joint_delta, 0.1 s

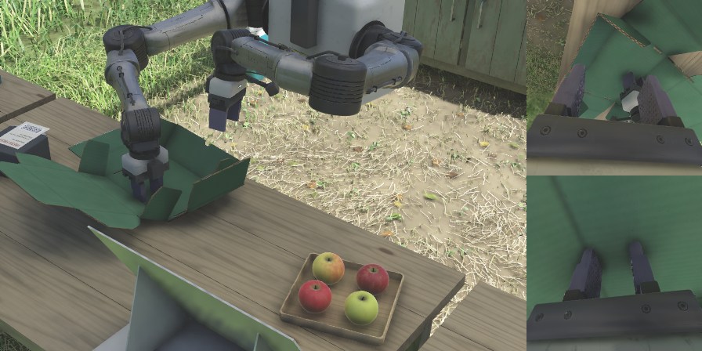R joints 80 20 -93 86 82 -84 -24, 552 -48 816, 0 0 -100, -100 -1 0, 36. L joints 105 24 -95 125 93 -85 35, 389 36 979, 15 0 -99, 89 43 14, 65. Torso joints 233. Base. Camera 1420 1267 1846, -58 -62 -54, -74 68 1

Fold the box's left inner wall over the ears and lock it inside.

R494499498497494505499496 L475430487473471511443500 B500500500
